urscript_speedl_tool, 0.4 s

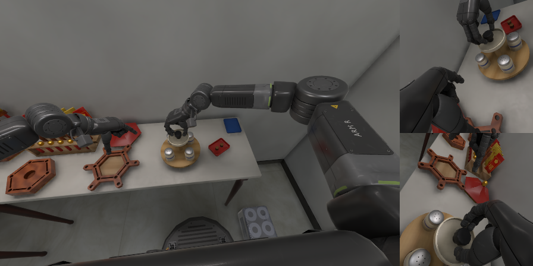R -94 485 395, 0 100 0, -99 0 16, 37, tips 15 21 124, 24 72 125, 6 73 125, -10 40 66, -22 39 59. L -298 451 324, 0 100 0, -59 0 -81, 72, tips 15 12 123, 16 -106 124, 7 -44 74, -10 -40 66, -22 -39 60. Base. Head -6 50. Camera 653, 0 78 63, 100 0 0

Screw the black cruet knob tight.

speedl(in_tool([-0.002, -0.001, 0.000, 0.01, -0.02, -1.61]), a=5) # right
rq_move(180) # right
set_thumb([0.000, 0.012, 0.000]) # right
set_index([0.000, -0.013, 0.000]) # right
set_middle([0.000, -0.013, 0.000]) # right
set_ring([0.000, 0.000, 0.000]) # right
set_little([0.000, 0.000, 0.000]) # right
speedl(in_tool([0.001, -0.001, 0.000, 0.00, 0.00, 0.00]), a=5) # left
rq_move(64) # left
set_thumb([0.000, 0.000, 0.000]) # left
set_index([0.000, 0.000, 0.000]) # left
set_middle([0.000, 0.000, 0.000]) # left
set_ring([0.000, 0.000, 0.000]) # left
set_little([0.000, 0.000, 0.000]) # left
set_base([0.000, 0.000, 0.000])
set_head([0.00, 0.00])
